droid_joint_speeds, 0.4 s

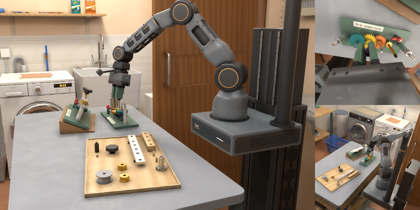R joints 47 33 94 15 49 -77, 433 -342 126, 20 8 -98, 35 -94 0, 13. Torso joints 537. Base. Camera 804 1060 439, -36 -90 -24, -93 38 0

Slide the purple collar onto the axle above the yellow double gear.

[0.00, 0.10, 0.03, 0.03, -0.13, -0.05, 1.00, 0.000, 0.000, 0.000, 0.000]
